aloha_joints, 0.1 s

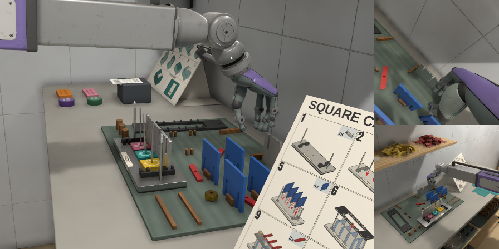R joints 3 87 211 -2 -52 -3, 844 -34 946, -4 -6 -100, 100 -1 -4, 25, tips 15 27 122, 21 68 123, 4 67 123, -13 68 119, -27 70 108. Torso joints 690. Base. Camera 323 -743 1229, 43 84 -32, 90 -44 4
[0.053, 1.515, 0.211, -0.028, -0.903, -0.053, 0.27, 0.015, 0.027, 0.122, 0.021, 0.068, 0.123, 0.004, 0.067, 0.123, -0.013, 0.068, 0.119, -0.027, 0.070, 0.108, 0.690, 0.000, 0.000, 0.000]

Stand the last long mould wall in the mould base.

[0.075, 1.502, 0.261, 0.031, -0.869, -0.099, 0.27, 0.015, 0.027, 0.122, 0.021, 0.068, 0.123, 0.004, 0.067, 0.123, -0.013, 0.068, 0.119, -0.027, 0.070, 0.108, 0.690, 0.000, 0.000, 0.000]
